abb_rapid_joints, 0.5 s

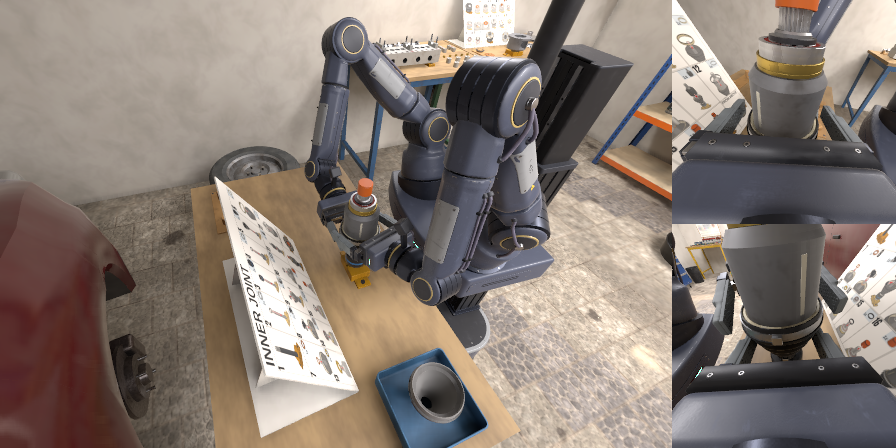R joints -5 48 5 114 73 55 -153, 369 88 110, -17 95 -26, 99 17 0, 76. L joints -24 39 -54 135 91 92 -168, 372 84 154, 34 -93 -17, -94 -34 0, 110. Torso joints 405. Base. Camera 574 539 656, -22 -67 -71, -96 28 4
T_ROB_R: MoveAbsJ [-5.0,48.2,5.2,113.8,73.2,54.7,-153.4], vmax, fine, tool0;
T_ROB_R: g_MoveTo 76.4;
T_ROB_L: MoveAbsJ [-24.4,39.3,-54.1,134.7,90.9,92.2,-167.9], vmax, fine, tool0;
T_ROB_L: g_MoveTo 109.9;
Set_torso [404.7];
Set_base [0.0,0.0,0.0];

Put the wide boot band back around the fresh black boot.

T_ROB_R: MoveAbsJ [-5.0,48.2,5.2,113.8,73.1,54.8,-153.3], vmax, fine, tool0;
T_ROB_R: g_MoveTo 71.9;
T_ROB_L: MoveAbsJ [-21.0,37.4,-57.2,134.3,84.8,94.3,-168.3], vmax, fine, tool0;
T_ROB_L: g_MoveTo 110.0;
Set_base [0.0,0.1,0.0];
